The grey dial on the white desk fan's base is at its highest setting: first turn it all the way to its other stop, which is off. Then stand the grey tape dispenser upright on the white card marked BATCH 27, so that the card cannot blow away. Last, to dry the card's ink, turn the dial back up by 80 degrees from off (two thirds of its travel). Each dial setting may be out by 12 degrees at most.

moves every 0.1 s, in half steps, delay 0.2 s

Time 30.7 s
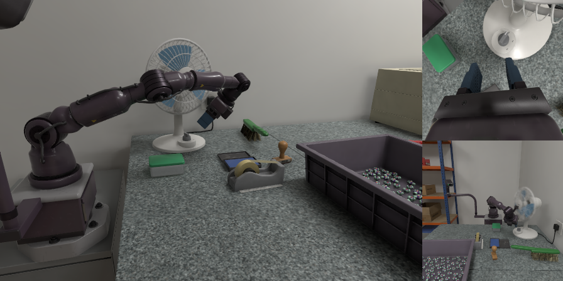C518 R492562486433572517526501597048e465524433

hold
hold
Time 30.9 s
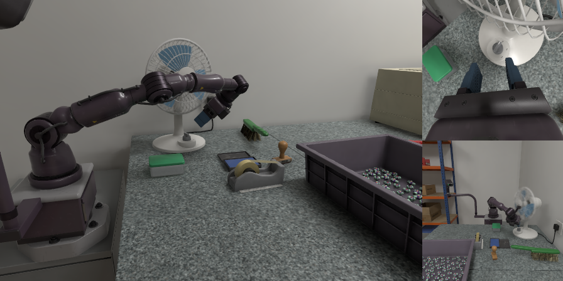C518 R490562490431569521529500596048e465525433

R483516508501500502500
R466532515501500504500
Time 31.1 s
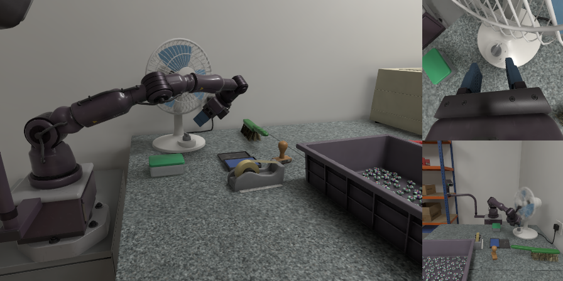C518 R490562490431569521529500596048e465525433

R456540518501500504500e504502479
R454544519501500504500
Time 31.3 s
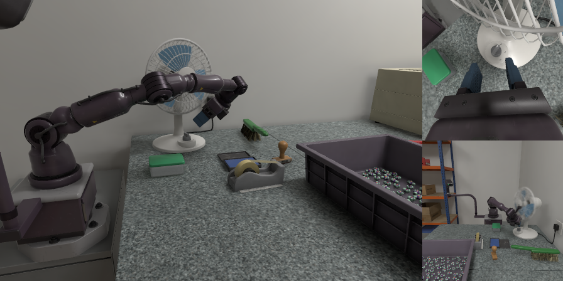C518 R487565492429568521529500596048e465524432

R457542520
R464534515501500502500
